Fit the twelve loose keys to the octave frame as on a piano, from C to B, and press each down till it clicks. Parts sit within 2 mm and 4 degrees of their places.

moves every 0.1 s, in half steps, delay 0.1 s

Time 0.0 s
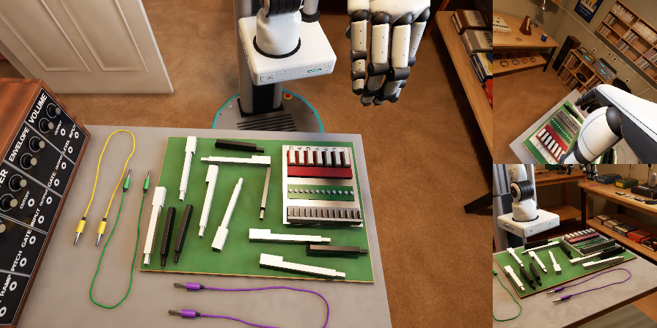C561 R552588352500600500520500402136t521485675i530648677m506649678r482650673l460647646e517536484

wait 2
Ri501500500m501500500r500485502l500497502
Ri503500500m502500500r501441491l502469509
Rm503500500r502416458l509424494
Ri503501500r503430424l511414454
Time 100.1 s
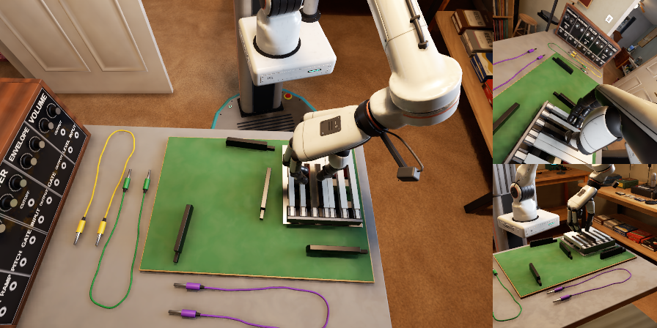C561 R531645324507600501401506512016t521548677i534586679m509585678r486557594l470555585e534550421

R407504492500504510500
R414516492500502510500
R423528494500502508500
R451534497501502506500
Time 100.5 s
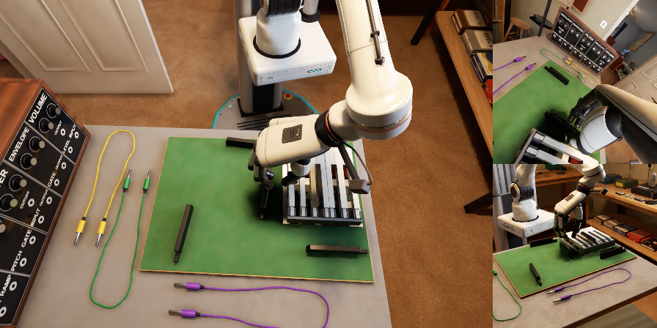C561 R511648322500600502401500514016t521548677i534586679m509585678r486557594l470555585e529550418

R476530498
R496516501
hold
hold
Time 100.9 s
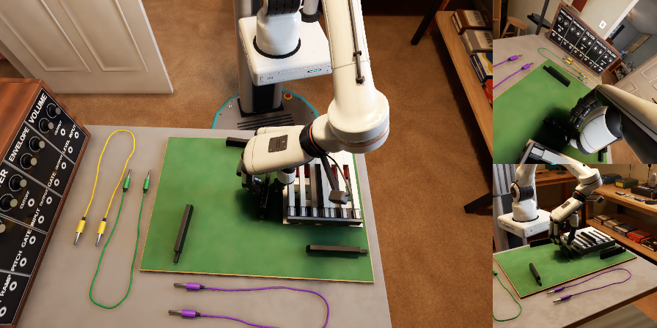C561 R507653321499600502401498515016t521548677i534586679m509585678r486557594l470555585e528552416

hold
hold
R500500502
hold
R500500502
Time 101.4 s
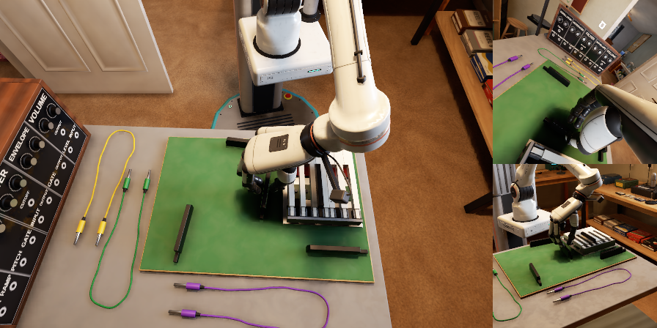C561 R507653321498600502401498515016t521548677i534586679m509585678r486557594l470555585e528552416

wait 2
R500508500
R500516500500498502500
R500520502
R500516502
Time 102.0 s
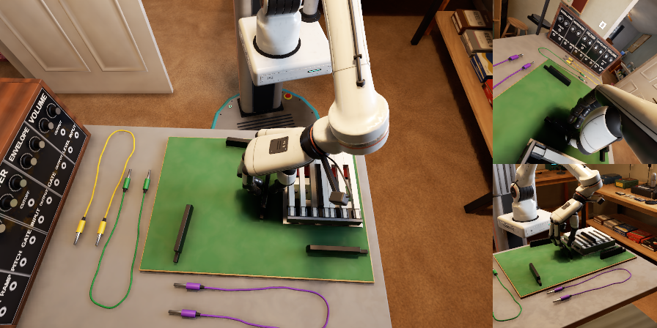C561 R507656321498600502401497514016t521548677i534586679m509585678r486557594l470555585e528553415

hold
R500502502
hold
hold
Rt500505500i500493500m500494500
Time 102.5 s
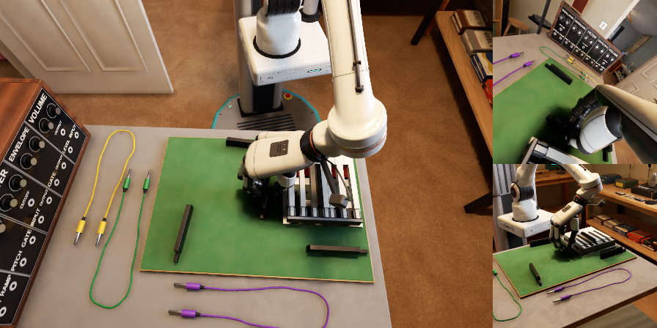C561 R507658321497600502401497514016t521548677i534586679m509585678r486557594l470555585e528553414

hold
Rt500505500i500493500m500494500
Rt500500499i500498499
Rt500507498i499495498m500497498r500500499l500500499
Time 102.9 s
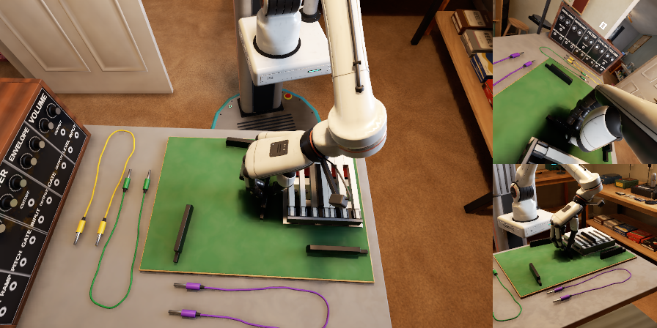C561 R507658321497600502401497514008t522550677i534580679m509580679r486557594l470555585e528553415

Rt501513496i499493497m500495497r500500496l501501496
Rt502518494i498492497m499494496
Rt502516495m499493497r500500496l501501496
Rt502516495r500500496l501501496
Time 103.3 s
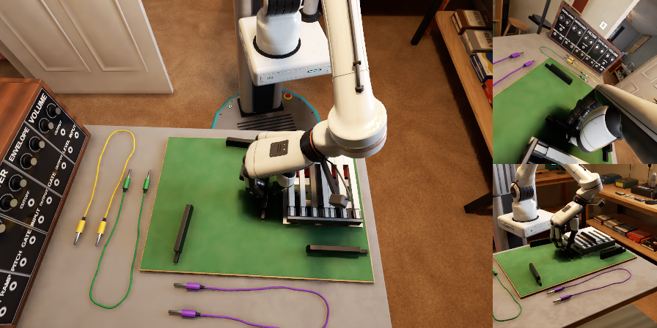C561 R507658321497600502401497514006t521552676i534579678m509580678r486557590l470556581e528553415

Rr500500496
Rr500501496l500501497
Rr500501496l500501497
hold
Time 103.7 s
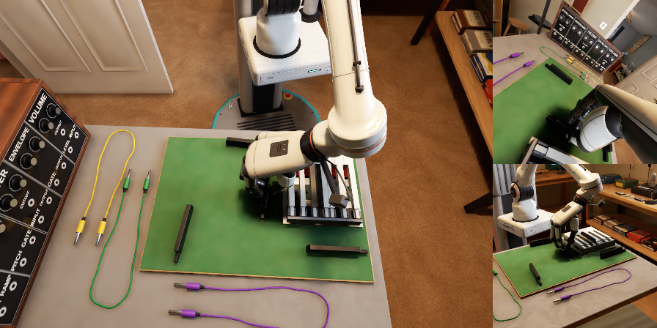C561 R507658321497600502401497514006t521552676i534579678m509579678r486558585l470557577e528553415

Rr499501496l500501497
hold
hold
Rr500502498l500501499
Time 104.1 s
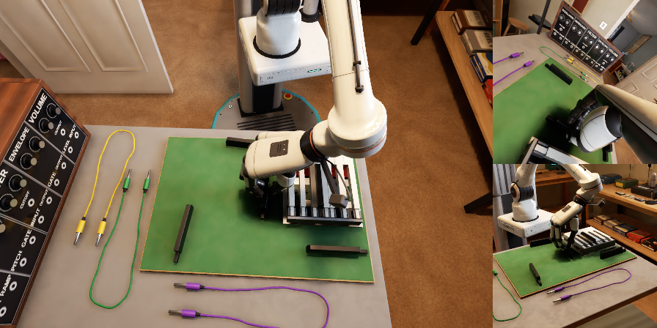C561 R507658321497600502401497514006t521552676i534579678m509579678r486559581l469559573e528553415

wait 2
R500474502
R501448502
R514424501499500496500
R535424500501498494500
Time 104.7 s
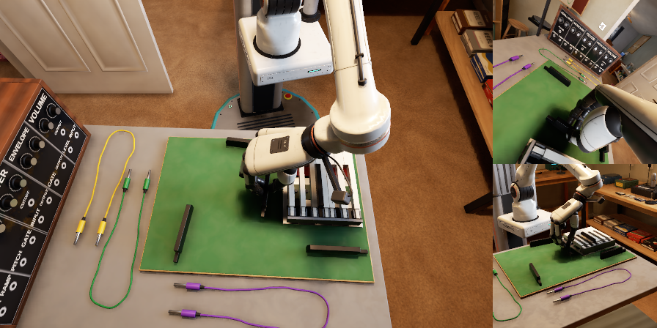C561 R507653321497600502401497514006t521552676i534579678m509579678r486560580l469560573e528552416

R562442498502496490500
R587468498505496487500
R597488497506496485500
R599498497506494485500
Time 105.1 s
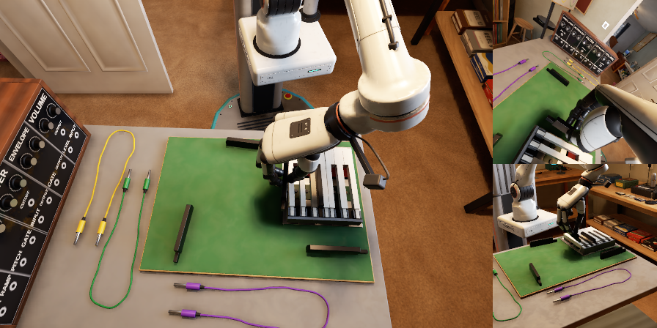C561 R520640321504600503401504512006t521552676i534579678m509579678r486560580l469560573e531551419

R599500497504494482500
R599500497504494482500
R599504497504494482500
R591512497506496483500
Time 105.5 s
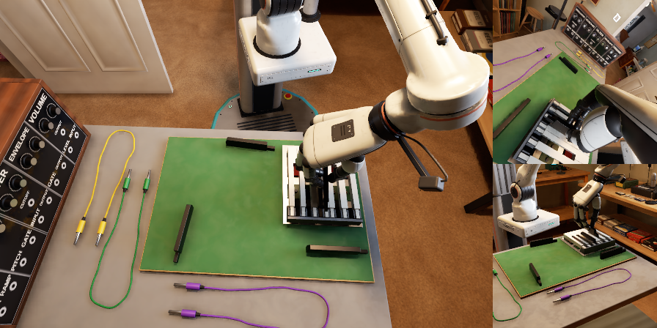C561 R542640320514599507401514508006t521552676i534579678m509579678r486560580l469560573e536554416

R560520498503498488500
R527524498
R506516501499498496500
R500506502
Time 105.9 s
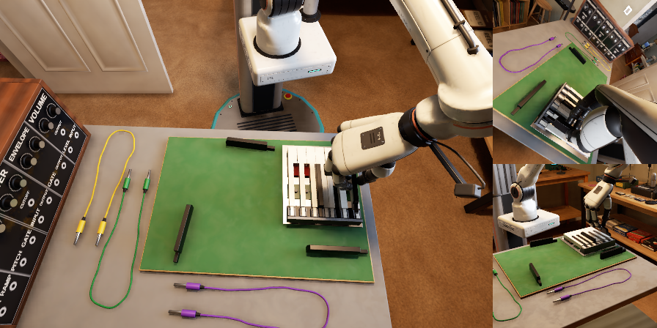C561 R556644319521597510402520507006t521552676i534579678m509579678r486560580l469560573e541557412

R498498501500500498500
hold
hold
R491504502
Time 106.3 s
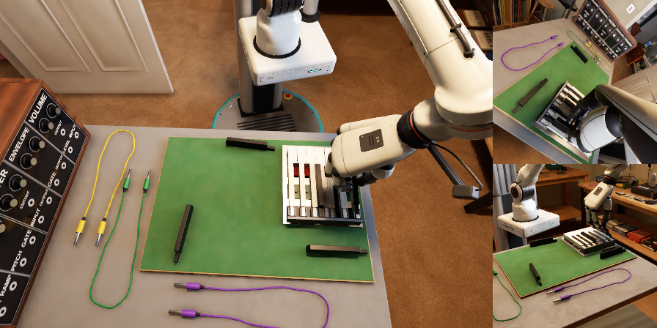C561 R556645319522597511403522506006t521552676i534579678m509579678r486560580l469560573e540557412

R487510503498500500500
R487512501
R492510500
R499508498501500506500
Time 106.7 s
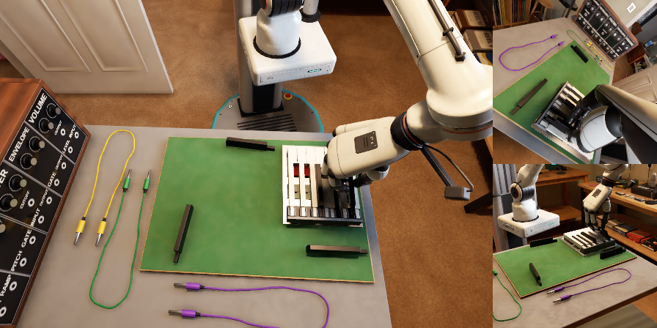C561 R555647319522597510403522506006t521552676i534579678m509579678r486560580l469560573e540557413

R507506496501500515500
R511504497500498518500
R511504498499498520500
R510504502495498519500
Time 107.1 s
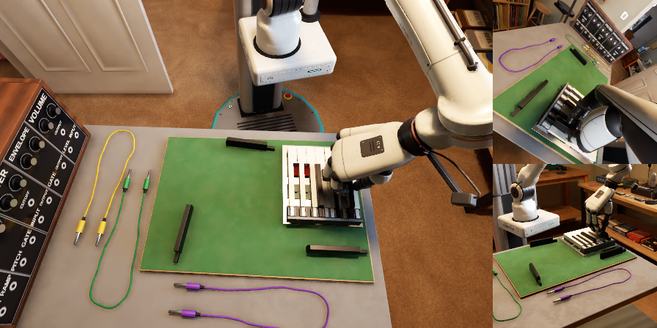C561 R555648318514598510401513506006t521552676i534579678m509579678r486560580l469560573e543560410

R509508504493498519500
R506512508490498516500
R506514508487500511500
R502508507490500506500
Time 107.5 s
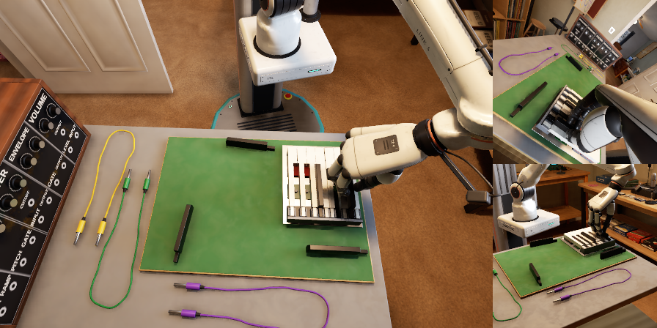C561 R556650319500600506400500504006t521552676i534579678m509579678r486560580l469560573e547561410

hold
R500498502
R500498502500500500500
Rt502512496i499494498m500494497
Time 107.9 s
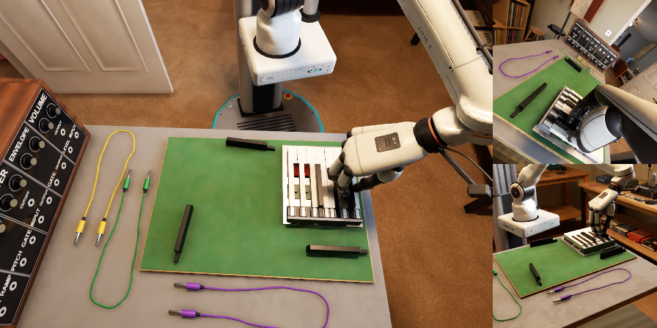C561 R557652319497600501400497504006t521552676i534579678m509579678r486560580l469560573e548560412

Rt501504499i500498499m500498499
Rt500499500i500501500m500501500
Rt500499500i500501500m500501500
Rt500498500i500502500m500502500
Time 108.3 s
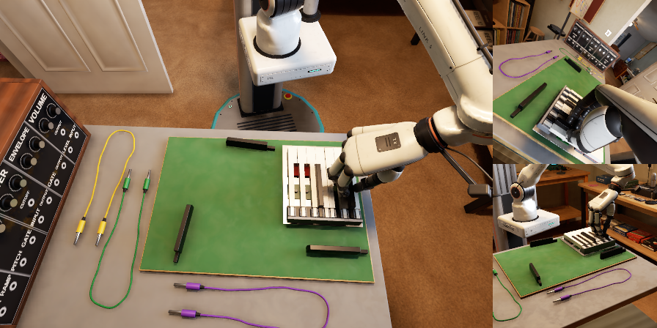C561 R557652319497600501400497504008t521551677i534580678m509580678r486560580l469560573e548560412

Rt500498500i500502500m500502500
Rt500497500i500503500m500503500
Rt500498500i500503500m500503500r500499502l500499502
Rl501497504
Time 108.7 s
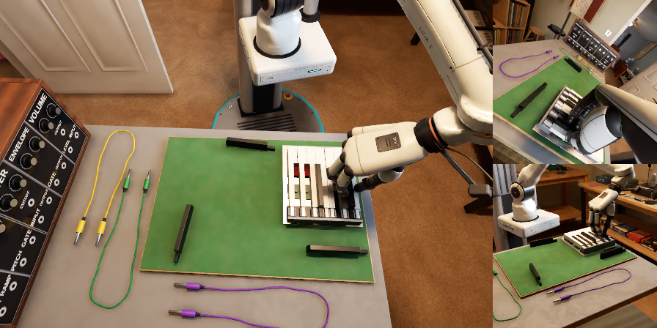C561 R557652319497600501400497504013t521548677i534583678m509583678r486560580l469560573e548560412

Rr500498509l501497508
Rr500498506l500499505
R498492501r500499504l500499503
R498484501r500500503l501500502
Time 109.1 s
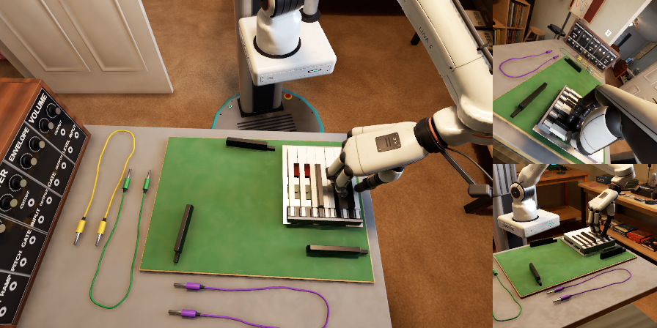C561 R557652319497600501400497504016t521547677i534585678m509585678r486558587l469556579e548560412

R501476502499502496500r500500503l501500502
R506474501498504489500r500500503l501500502
R512482501499506479500r500500503l500500502
R518494500498506473500r500500503l500500502
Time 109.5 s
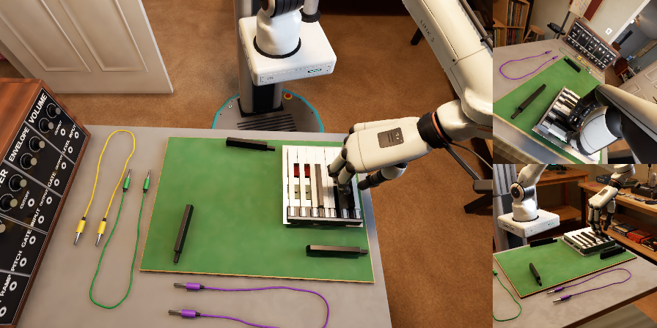C561 R558648319501600501400501506016t521547677i534585678m509585678r486558590l469556582e547559413

R512502501498504481500l500500502
R502504500500502492500l501499501
R495510503l501499501
R491516502r500499501
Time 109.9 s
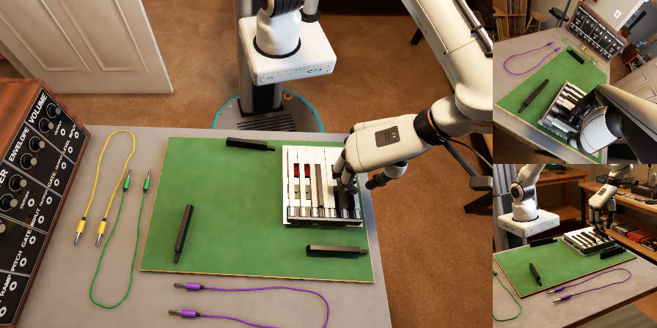C561 R561648319513599500401513509016t521547677i534585678m509585678r486558593l469556584e545557414

R489520503
R489522503i500504501
R493522504i501507502m500503501
Ri501509503m501505502
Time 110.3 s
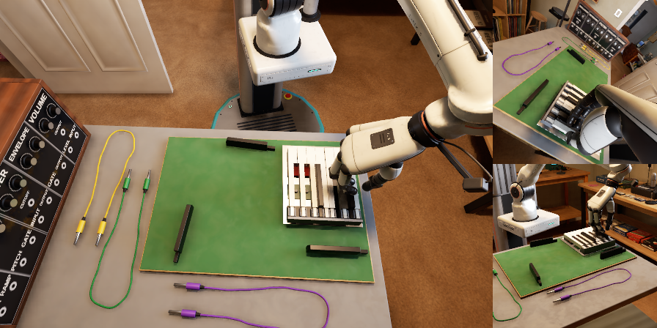C561 R559649319514599499401514509012t521547677i533579676m509582677r486557594l470555585e544557414

Ri502511503m501506502
Ri502512504m501507503
R499514506i502514504m501507503
R494496507502498500500i502515505m501508504
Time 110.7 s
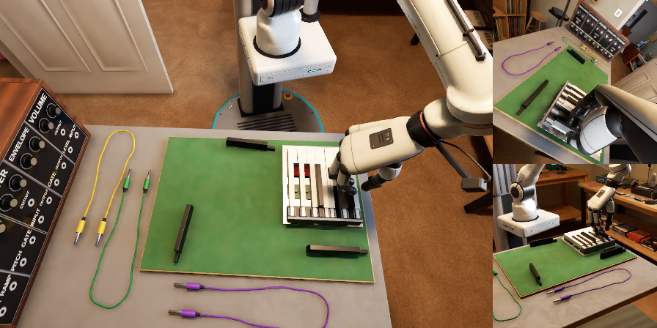C561 R559649319514599499401514509012t521547677i533579675m509582676r486557594l470555585e544557414

R483478512502490500500i502515505
R452476530501470502500i502512503m500505502
R423480545499450506500i500497499m499498499
R408490556498438508500i499492498m499496498
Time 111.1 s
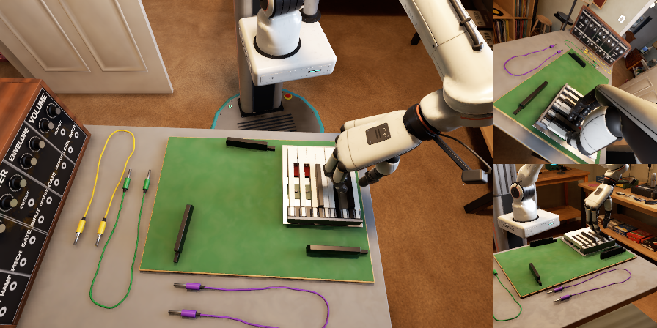C561 R555646321512599502401513498023t521547677i535594681m510590680r486557594l470555585e541552419

R408496558498436508500i499492498
R408498558496436507500t500501500
R408498558494436507500i500498499m500499500
R407498562494436507500
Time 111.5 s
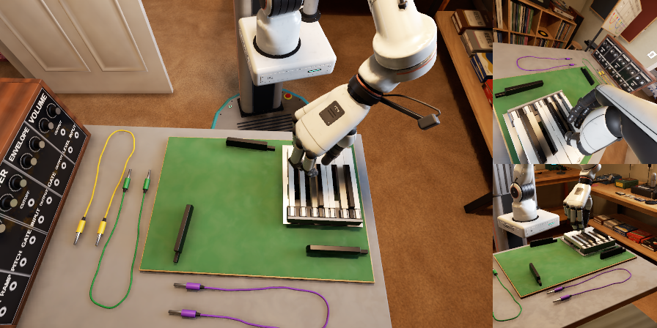C561 R535645333507600505412508453017t521547677i534586678m509586678r486557594l470555585e529539442

R409498560494438507500
R417498556494444507500
R426500550495450505500
R436502542495456503500
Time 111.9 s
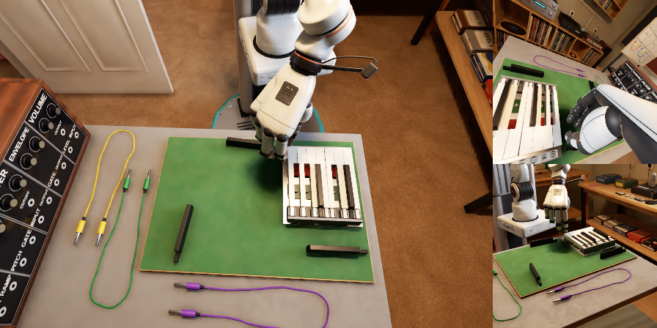C561 R516645345502600503443503418016t521548677i534585678m509585678r486557594l470555585e521535466

R448502535495464503500
R456502529495472503500
R464506522498478501500
R467510519498480501500
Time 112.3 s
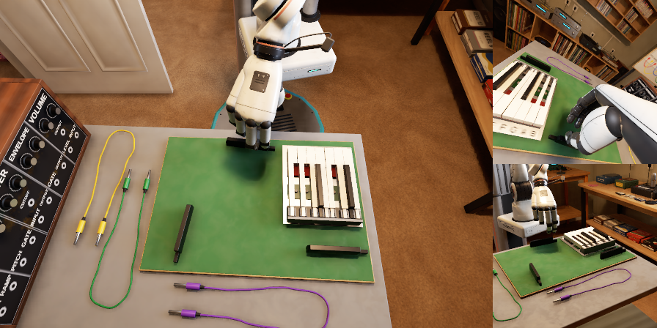C561 R505646352500600499468499405016t521548677i534585678m509585678r486557594l470555585e522535478

R471516518498480501500
R473522516498482500500
R483526510500488500500
R490526506500494500500
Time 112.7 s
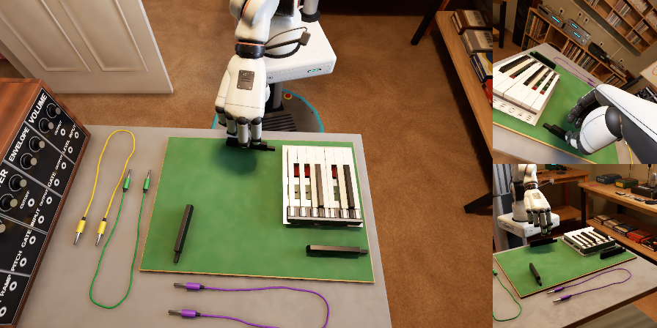C561 R498649356500600498483498402016t521548677i534585678m509585678r486557594l470555585e524535478

R495516505
R498506501
hold
hold
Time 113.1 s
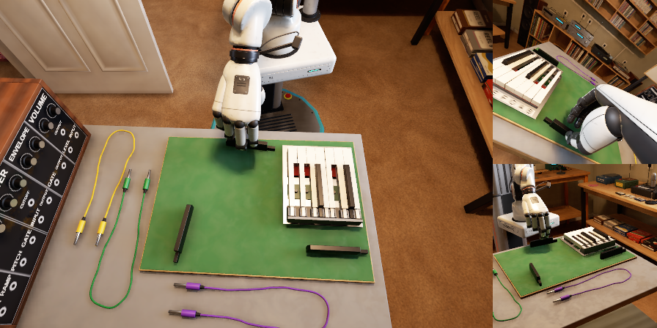C561 R497653357500600498485498401016t521548677i534585678m509585678r486557594l470555585e523535476

hold
hold
R502506500
R502516500500498502500
R502520500
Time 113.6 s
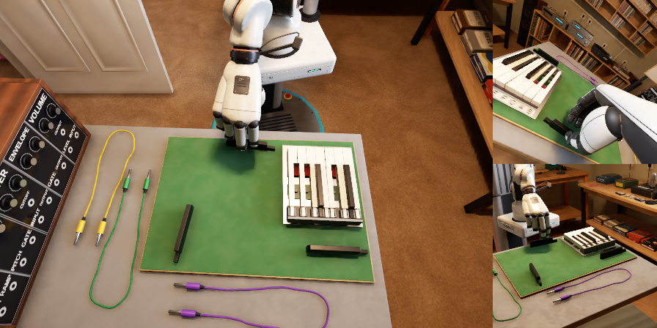C561 R497653357500600498485498401016t521548677i534585678m509585678r486557594l470555585e523535475

R500518500
R500512500
hold
hold
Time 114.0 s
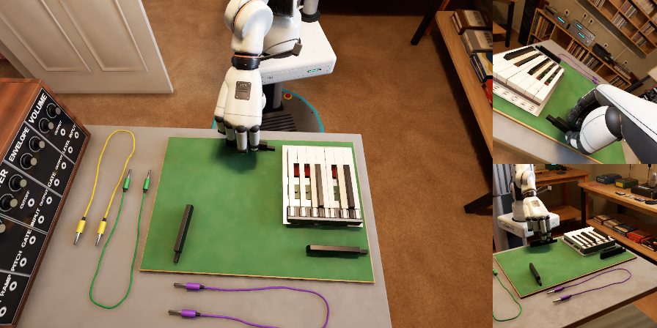C561 R497657357499600498486498401016t521548677i534585678m509585678r486557594l470555585e522535473

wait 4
R500500498
hold
hold
hold
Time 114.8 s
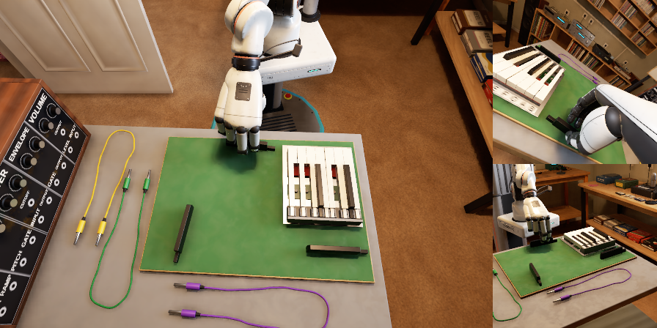C561 R497658356499600498486497401016t521548677i534585678m509585678r486557594l470555585e522535473

Rt500505500i500496500m500495500
hold
Rt500505500i500496500m500495500
Rt500500499i500495500
Rt501506498i499498499m500497498r500500499l500500499
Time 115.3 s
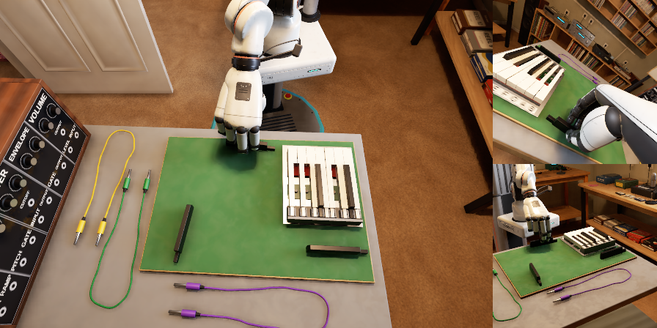C561 R497657356499600498486497401009t521551677i534582678m509581678r486557594l470555585e522535473

Rt501512496i499497498m500495497r500500496l500501497
Rt502517495i498496498m500494497l501501496
Rr500500496l501501496
Ri499494498r500500496l501501496
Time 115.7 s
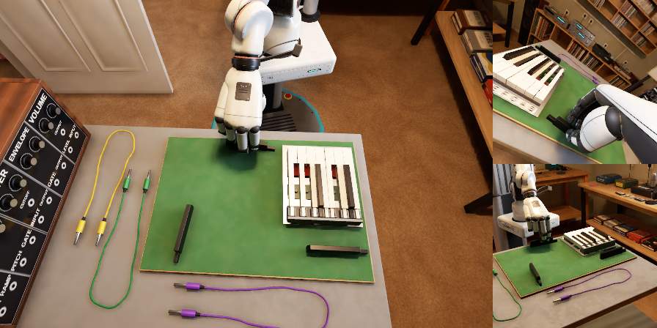C561 R497658356499600498486497401007t521553676i534581677m509580678r486557591l470556582e522535473

Rt501513496i499493498r500500496
Rr500501496l500501497
Rr500501496l500501497
hold
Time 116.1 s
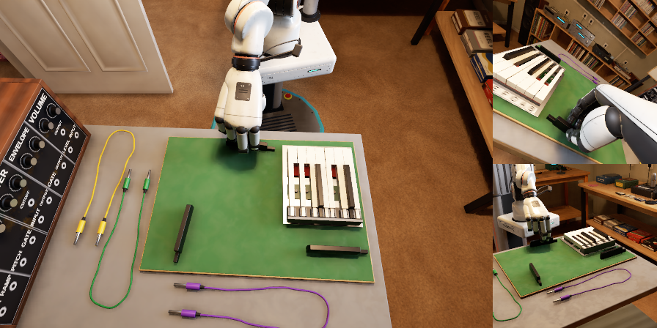C561 R497658356499600498486497401006t522553676i534581678m509580678r486557586l470557578e522535473

R500486502r499501496l500501497
R500462502
R502442499500504500500
R510434494502508500500r500502498l500501498
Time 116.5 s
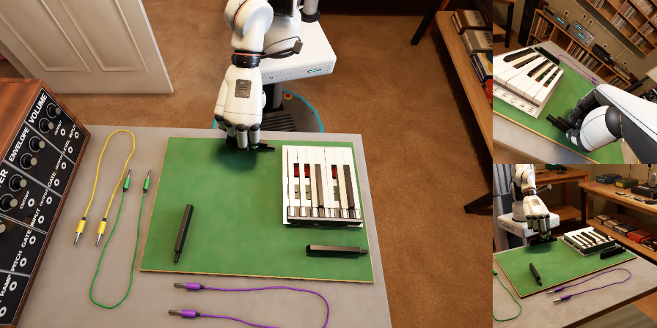C561 R497654356499600497486497401006t521553676i533581678m509580678r486558582l469559574e523535475

R517442488504514501500
R523462483504518499500
R528478478504522499500r499502499
R533486475506526501500
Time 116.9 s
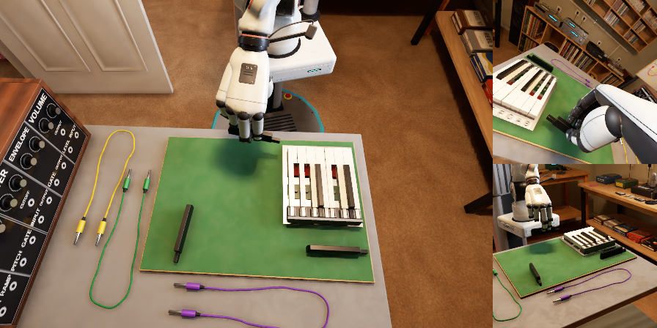C561 R501643354499600499477499403006t521553676i533581678m509580678r486560580l469560572e523535480

R538490470506532501500
R546494464506538499500
R553496457508544500500
R564498449509552498500
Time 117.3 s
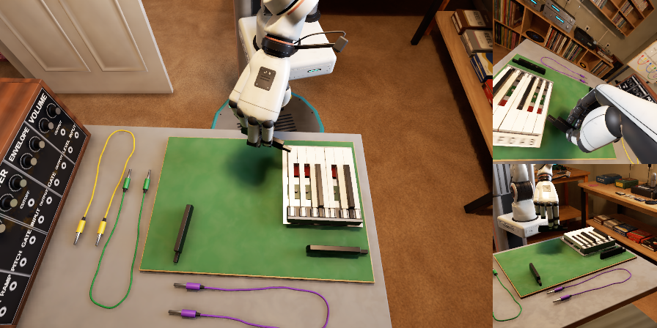C561 R509640348499600504454503411006t521553676i533581678m509580678r485561579l469560572e521535473

R573500444509558496500
R578502441512562495500
R576502442512562495500
R575502444510562492500
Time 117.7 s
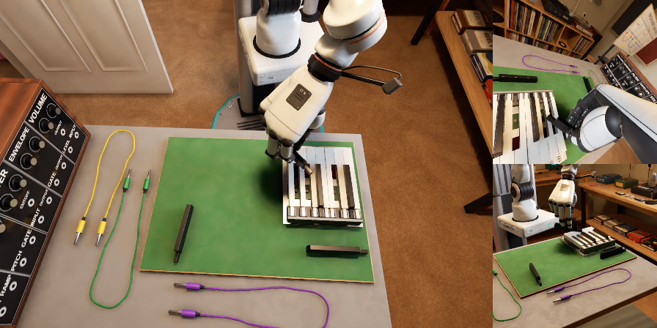C561 R524640337504599510421509439006t521553676i533581678m509580678r485561579l469560572e525537450

R577502446511562490500
R577506446509560488500
R575510446507560487500
R552520463504542491500
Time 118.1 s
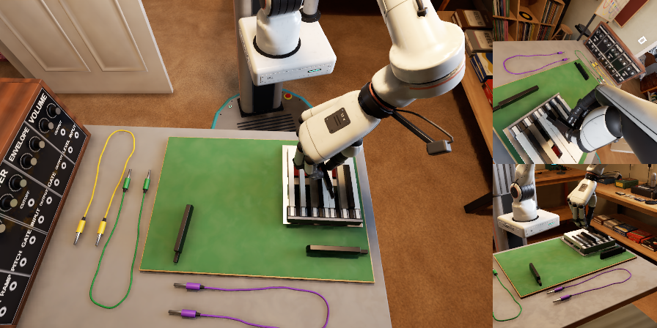C561 R541640325514598512403516482006t521553676i533581678m509580678r485561579l469560572e534547425

R527526484504520493500
R507520498501506494500
hold
hold
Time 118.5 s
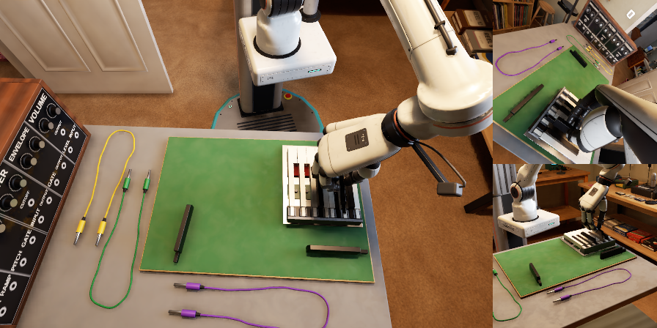C561 R549645319520597510402520503006t521553676i533581678m509580678r485561579l469560572e538555414

hold
hold
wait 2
R497498503
hold
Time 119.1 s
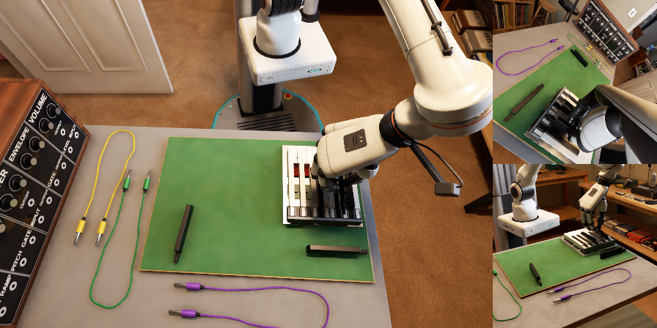C561 R549645319521597510402521503006t521553676i533581678m509580678r485561579l469560572e537555414

hold
hold
R493504502
R489508503
R489510502500502500500
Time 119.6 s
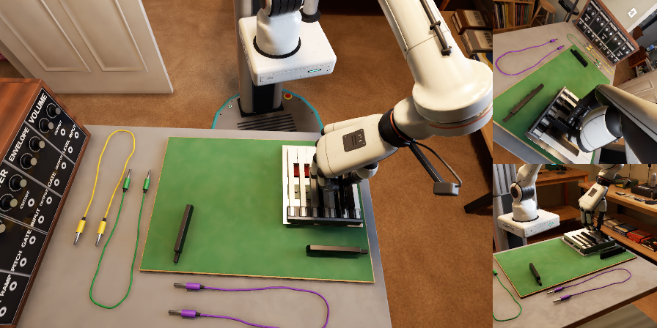C561 R548645320521597510402521503006t521553676i533581678m509580678r485561579l469560572e537555415

R492508500500502502500
R499508498500500508500
R507506496499498514500
R511506497500498518500
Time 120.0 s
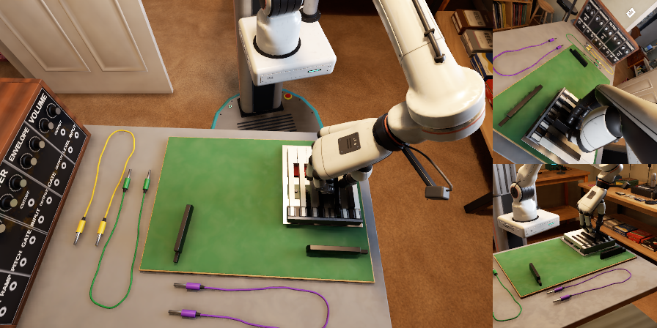C561 R547648319519598510402518504006t521553676i533581678m509580678r485561579l469560572e537555414

R511504498500498518500
R510506502497498520500
R509506504493498519500
R508508508488498516500
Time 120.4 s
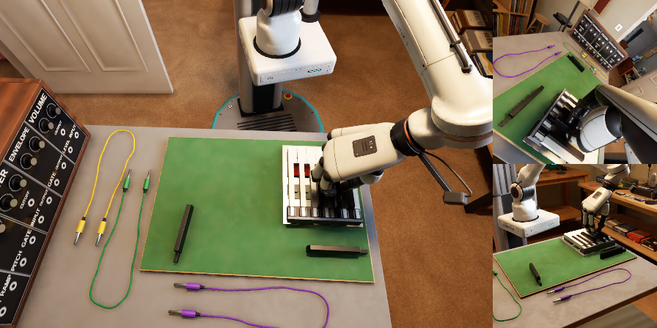C561 R548649318505599509400505502006t521553676i533581678m509580678r485561579l469560572e542559411

R506506510487500513500
R502502507
R501500504498500501500
hold
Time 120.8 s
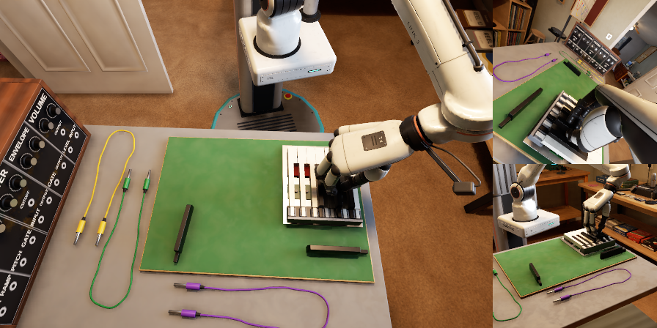C561 R549650319495600502400495502006t521553676i533581678m509580678r485561579l469560572e545558414

hold
Rt500509497i499495498m499495498
Rt500503499i500498499m500498499
Rt500499500i500501500m500501500
Rt500498500i500501500m500501500
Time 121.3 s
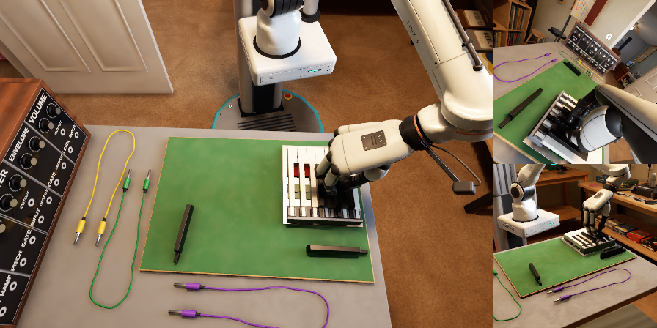C561 R549651319495600501400495501007t521553676i534582678m509581678r485561579l469560572e545557414

Rt500498500i500502500m500502500
Rt500497500i500502500m500502500
Rt500496501
Rt500495501
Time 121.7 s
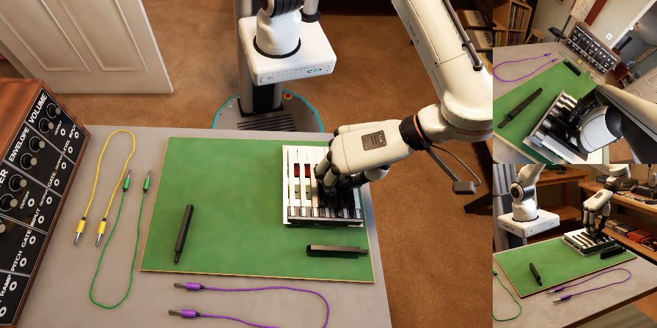C561 R550651319496600502400495501010t522553676i534584678m509584678r485561579l469560572e545557414

R498498501t500494501
R498492501r501500500l499500500
R500484502t499494501
R504480501499502496500t499495501
